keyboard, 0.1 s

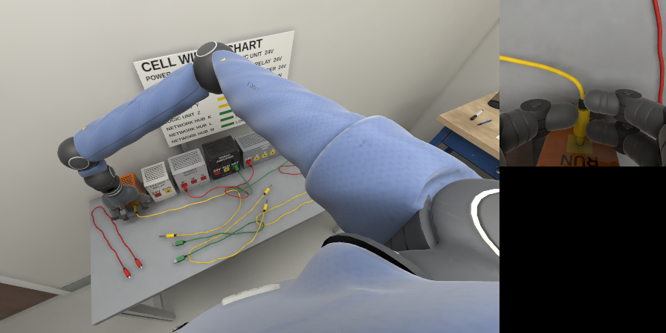R -454 778 384, -3 100 6, -89 0 -45, 5, tips 0 -15 159, 15 10 160, -15 14 161. Base. Head -26 52. Camera 829, 0 79 62, 100 0 0

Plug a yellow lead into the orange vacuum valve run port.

> a2 w3 x5
